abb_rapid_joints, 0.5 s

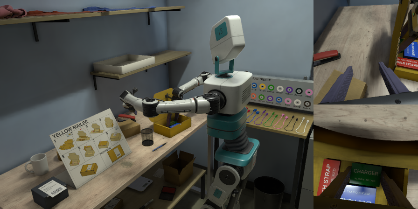R joints 82 24 -95 102 -113 84 -88, 478 -71 21, 25 -5 -97, -19 -98 0, 73. L joints 90 40 -93 68 -50 61 -62, 609 117 146, 13 -69 -71, -98 -19 0, 68. Torso joints 382. Base. Camera -466 1491 850, 53 -77 -35, -84 -55 -5
T_ROB_R: MoveAbsJ [82.5,23.7,-94.8,102.4,-113.5,84.4,-88.0], vmax, fine, tool0;
T_ROB_R: g_MoveTo 73.4;
T_ROB_L: MoveAbsJ [90.0,39.6,-93.3,68.4,-50.2,60.7,-61.6], vmax, fine, tool0;
T_ROB_L: g_MoveTo 68.3;
Set_torso [381.6];
Set_base [0.0,0.0,0.0];

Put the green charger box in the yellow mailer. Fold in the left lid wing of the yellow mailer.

T_ROB_R: MoveAbsJ [82.4,23.6,-94.8,102.4,-113.6,84.3,-88.0], vmax, fine, tool0;
T_ROB_R: g_MoveTo 88.4;
T_ROB_L: MoveAbsJ [90.1,39.8,-93.4,69.4,-50.5,60.1,-60.7], vmax, fine, tool0;
T_ROB_L: g_MoveTo 57.0;
Set_base [0.1,-0.1,0.0];
